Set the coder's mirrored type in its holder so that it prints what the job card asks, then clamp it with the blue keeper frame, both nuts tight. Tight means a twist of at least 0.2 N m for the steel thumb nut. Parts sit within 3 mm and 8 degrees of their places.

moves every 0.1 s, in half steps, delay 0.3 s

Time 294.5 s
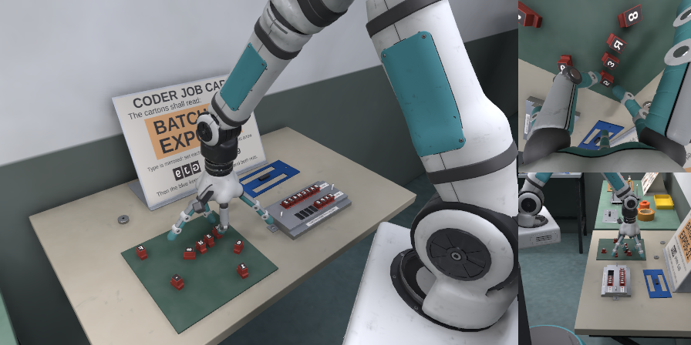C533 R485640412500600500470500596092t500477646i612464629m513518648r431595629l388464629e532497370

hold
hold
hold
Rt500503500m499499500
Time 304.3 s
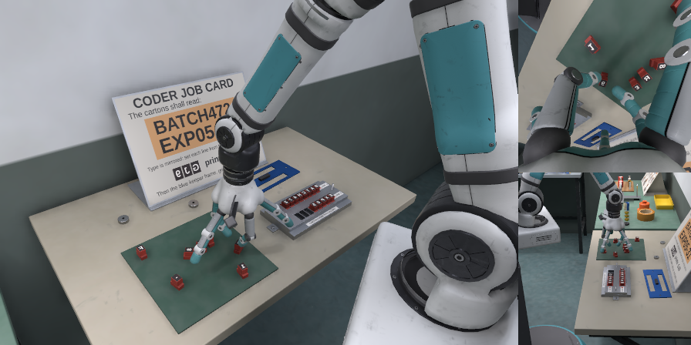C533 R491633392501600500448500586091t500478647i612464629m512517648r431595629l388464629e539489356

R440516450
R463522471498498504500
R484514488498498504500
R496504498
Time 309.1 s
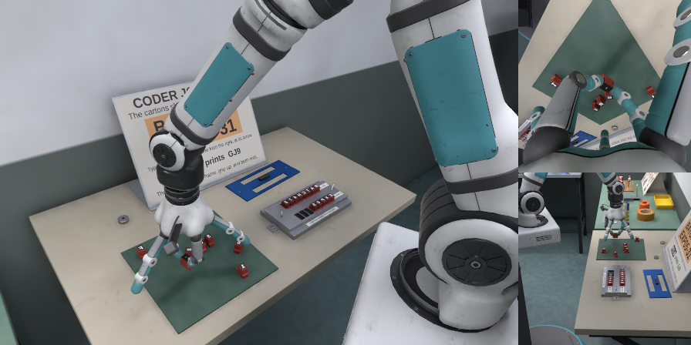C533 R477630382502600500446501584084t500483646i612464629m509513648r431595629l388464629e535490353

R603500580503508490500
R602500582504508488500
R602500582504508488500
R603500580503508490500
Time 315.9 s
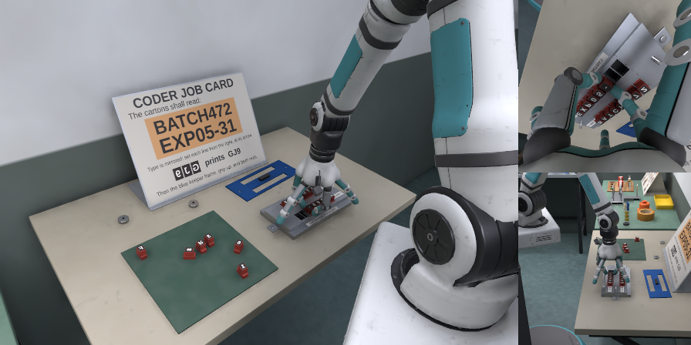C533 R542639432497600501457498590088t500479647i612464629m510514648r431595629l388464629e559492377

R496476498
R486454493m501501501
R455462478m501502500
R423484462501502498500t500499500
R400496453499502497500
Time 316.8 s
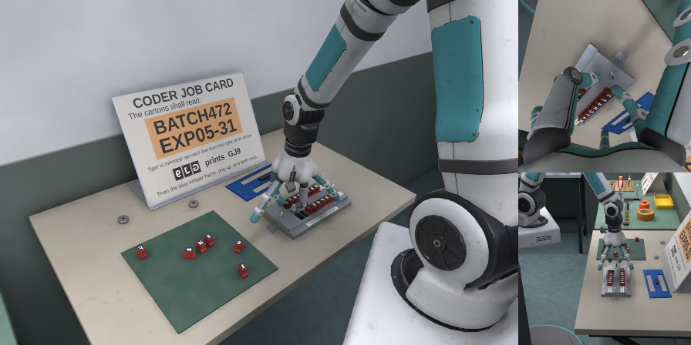C533 R521633423499600501458498591090t500478647i612464629m511516649r431595629l388464629e552489368

R391502450499502502500
R397504451497502501500
R408508457m501501500
R433516469
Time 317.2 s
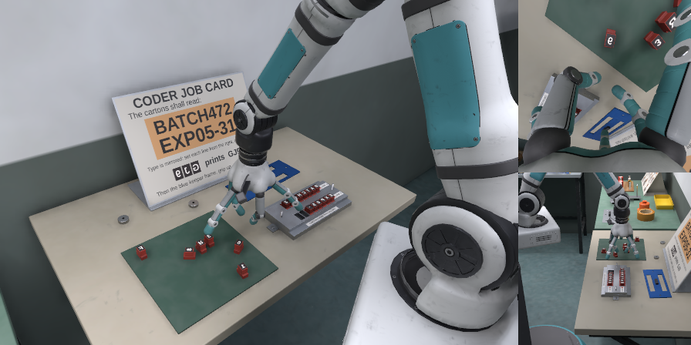C533 R496633412500600501459499591091t500478647i612464629m512517649r431595629l388464629e541492366

R460522482499502502500
R483514494
Rm500500499
hold
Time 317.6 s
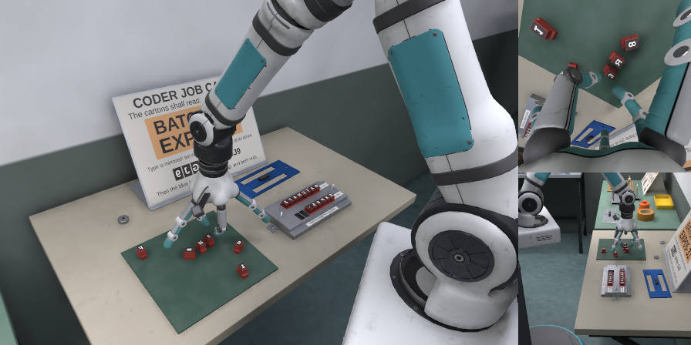C533 R481637405500600500460500592092t500478647i612464629m513518649r431595629l388464629e532495365

Rm499499499
Rm499499499
hold
Rm499499499
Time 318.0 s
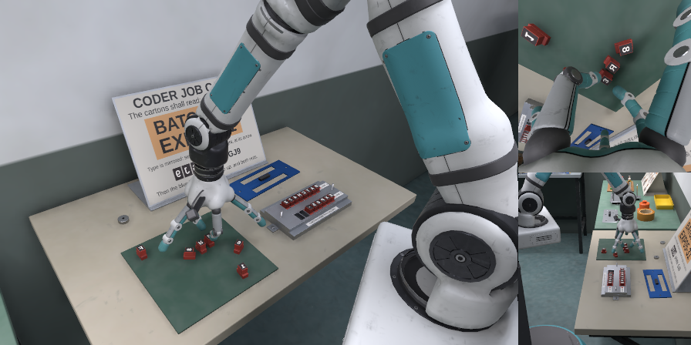C533 R480637405500600500461500592091t500478647i612464629m512517647r431595629l388464629e532496366

hold
hold
R504498500
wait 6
R500506500
R500514500
R503520499
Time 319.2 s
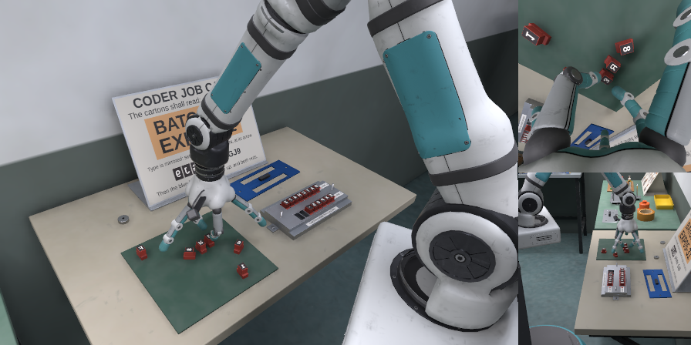C533 R481637405500600500461500592091t500478647i612464629m512517647r431595629l388464629e532496366

R503520499
R502514501
R502506501
hold
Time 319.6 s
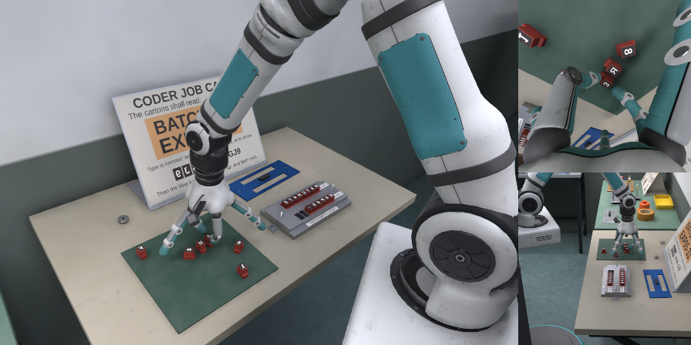C533 R481641405500600500461500592091t500478647i612464629m512517647r431595629l388464629e530498367

hold
Rt500503500m499499500
hold
Rm499499500
Rt500503500m499498500
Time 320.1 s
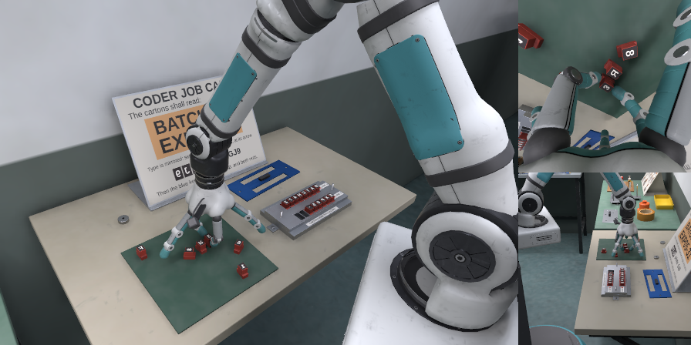C533 R481642405500600500461500592090t500478647i612464629m512516647r431595629l388464629e529498368

hold
Rt500503500
Rm499499500
Rm499499500
hold
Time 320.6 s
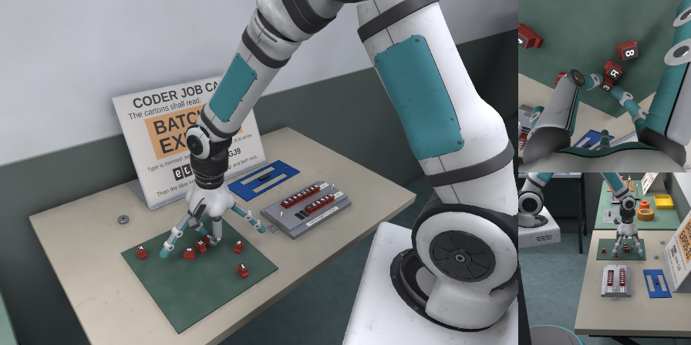C533 R481642405500600500461500592086t500482647i612464629m511515647r431595629l388464629e529498368

hold
Rm499498500
R503494499t500501499
R503474499
R506452501
R524444510500500496500m500498500
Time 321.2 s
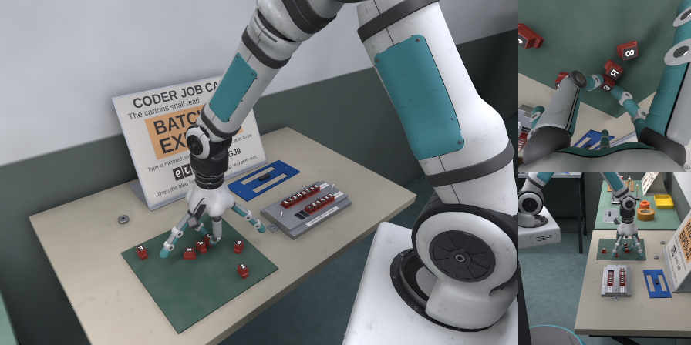C533 R481642405500600500461500592085t500483647i612464629m510514647r431595629l388464629e530498367

R546450520501502494500t500501500
R575468533502502492500
R597484543501500489500
R610496548502500487500
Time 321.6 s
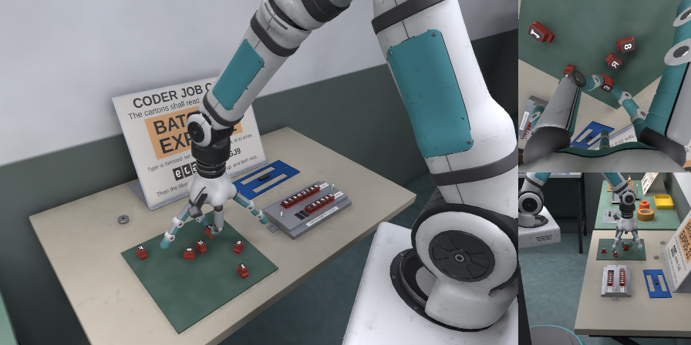C533 R484633406502600500461500592085t500484646i612464629m510514648r431595629l388464629e537493364

R614498549502502487500
R616500550503500486500
R616500550503500486500
R608502547503502486500
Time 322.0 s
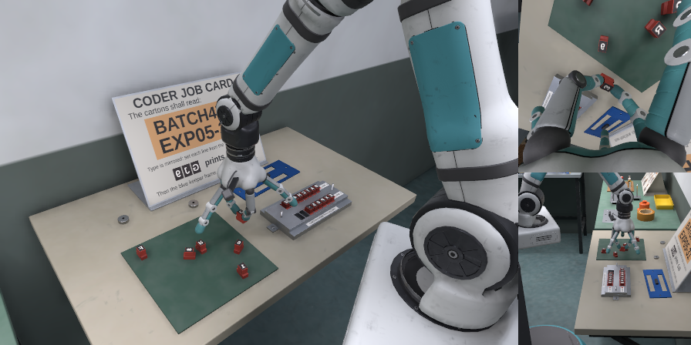C533 R505630416509600501461502592085t500483647i612464629m511514648r431595629l388464629e545490366

R600504542502500487500
R576512531503500490500
R548516519
R522512509502500496500
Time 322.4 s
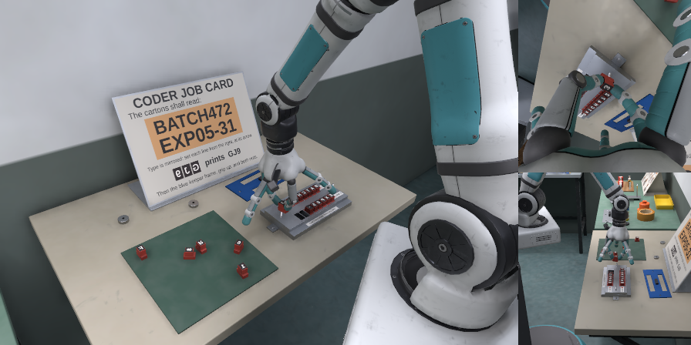C533 R529630426518598502462505593085t500483647i612464629m511514648r431595629l388464629e552490370

hold
hold
hold
hold
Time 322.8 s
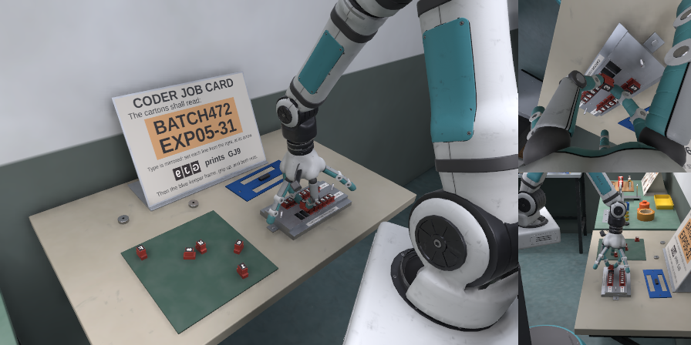C533 R538633430521598503463505593085t500483647i612464629m511514648r431595629l388464629e552491372

hold
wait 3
R504498497508504506500
R505500494514506512500
R505504494512504508500
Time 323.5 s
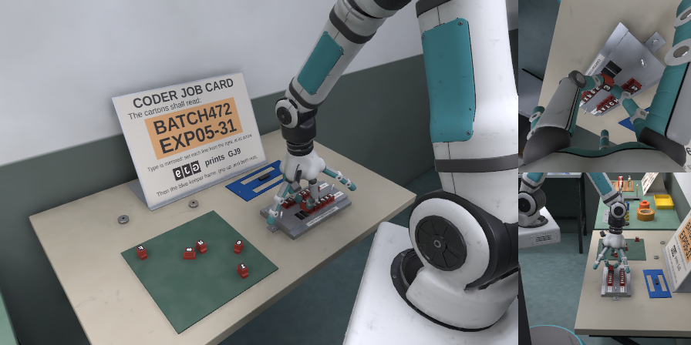C533 R537633430521598503463505593085t500483647i612464629m511514648r431595629l388464629e552491372

R504508497
R502512501
R500514500
R500510500
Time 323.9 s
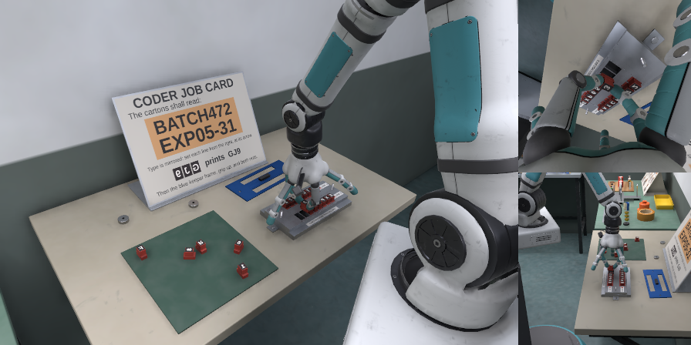C533 R538633429517598510465497594085t500483647i612464629m511514648r431595629l388464629e554490370

R501506498
hold
R501500498
R499498497
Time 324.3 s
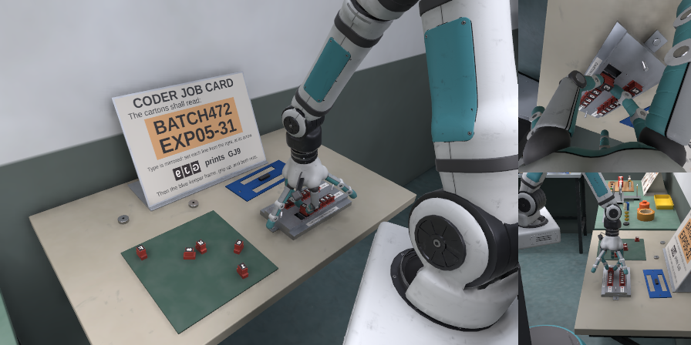C533 R538636430517598510465497594085t500483647i612464629m511514648r431595629l388464629e553491372

hold
R498500499
hold
R499500502
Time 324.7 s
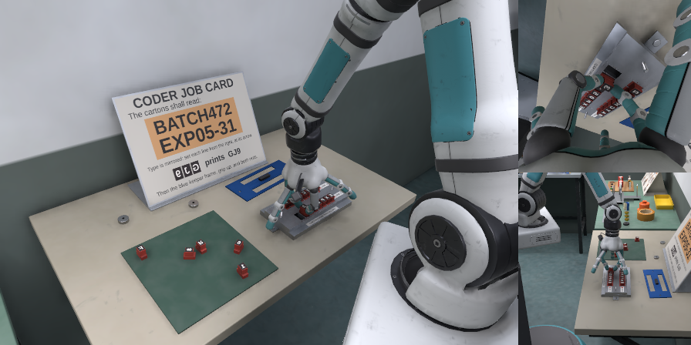C533 R538636429517598510465497594085t500483647i612464629m511514648r431595629l388464629e553491372

R502500501
R502502501
R503502499
hold
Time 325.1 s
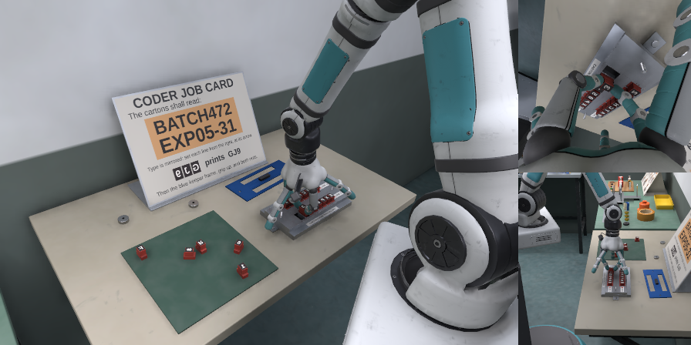C533 R537637429517598510465497594085t500483647i612464629m511514648r431595629l388464629e553491372

hold
hold
hold
hold
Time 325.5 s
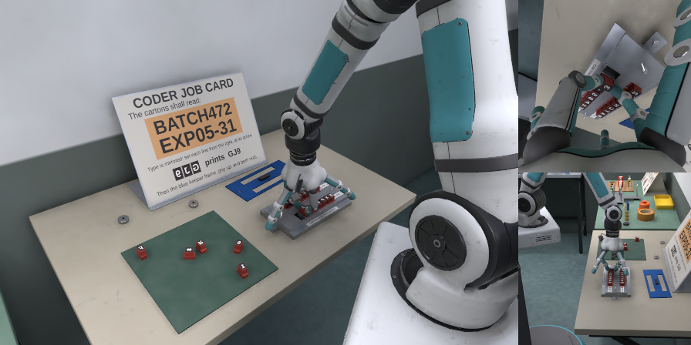C533 R537637429517598509465497594085t500483647i612464629m511514648r431595629l388464629e552491372

R498500499
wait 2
R503498499
hold
R503500499499500502500
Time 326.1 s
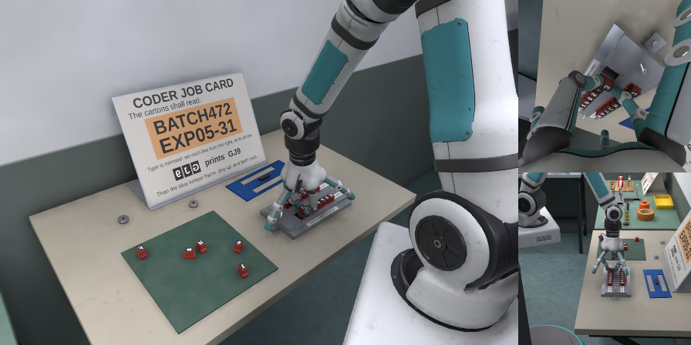C533 R537637429517598509465497594085t500483647i612464629m511513648r431595629l388464629e552491373

R503500499500500504500
R504502500500500509500
R507504499497500516500
R509506500496498522500
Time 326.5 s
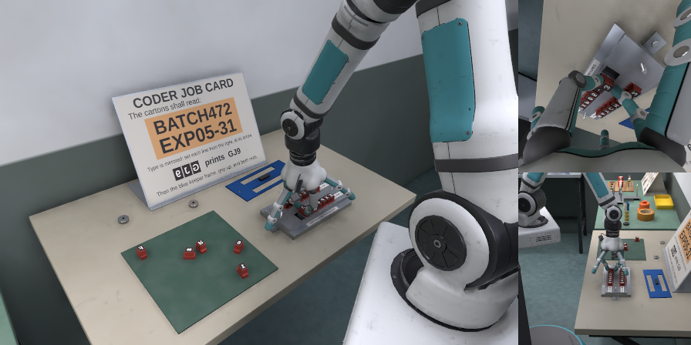C533 R537637429516598509465497594085t500483647i612464629m511513648r431595629l388464629e553491373

R509506500497498523500
R509504500497500519500
R506502501498500513500
R503500499499500506500
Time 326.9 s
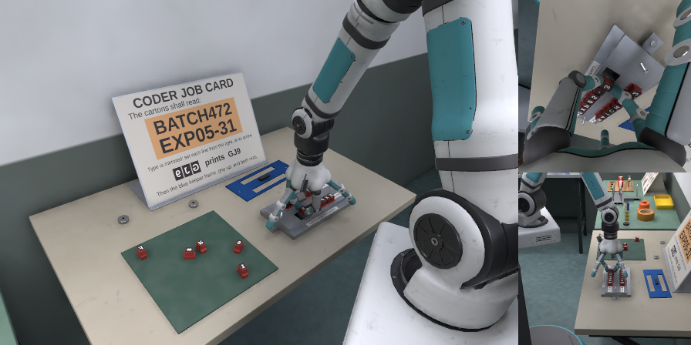C533 R538639430503600507465494593085t500483647i612464629m511514648r431595629l388464629e557491373

R501500498
hold
hold
Rt500498500m500502500
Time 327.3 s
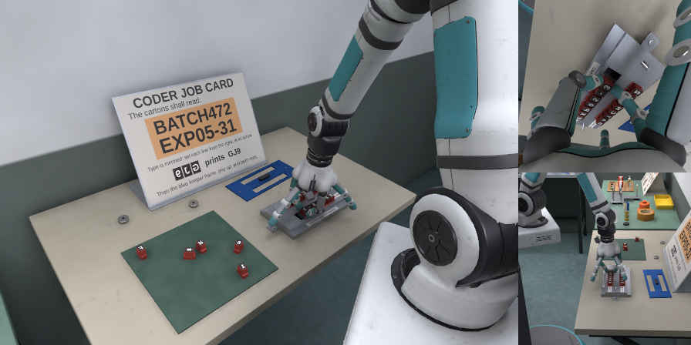C533 R539639430495600506465492594085t500483647i612464629m511514648r431595629l388464629e559491374

hold
Rm499503500
Rt500498500m501502500
Rt500498500
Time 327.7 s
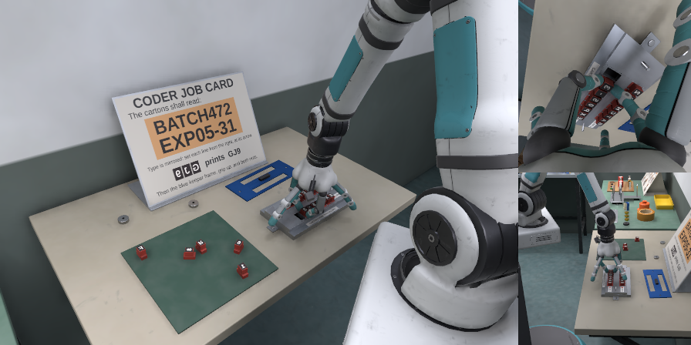C533 R539639430495600506466492594086t500482647i612464629m510515648r431595629l388464629e558491374

Rt500498500m502501500
Rt500498500m502501500
Rt500497500
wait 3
R500476500
